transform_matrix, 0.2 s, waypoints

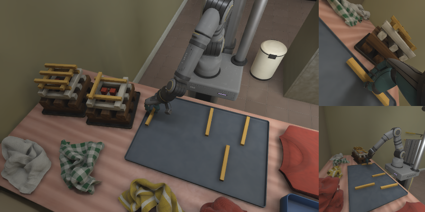R 413 -180 29, 0 0 -100, 2 -100 0, 10, tips 13 27 104, 18 50 105, 4 49 105. Base. Camera 904 56 790, -56 -23 -80, -34 94 -3
matrix: 1.000 0.021 0.002 0.413 0.021 -1.000 -0.004 -0.180 0.002 0.004 -1.000 0.029; gripper: 0.010; thumb: 0.013 0.027 0.104; index: 0.018 0.050 0.105; middle: 0.004 0.049 0.105
base: 0.000 0.000 0.000

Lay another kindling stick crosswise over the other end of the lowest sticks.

matrix: 1.000 0.030 0.002 0.413 0.030 -1.000 -0.005 -0.183 0.001 0.005 -1.000 0.074; gripper: 0.000; thumb: 0.013 0.043 0.099; index: 0.017 0.037 0.101; middle: 0.004 0.044 0.103
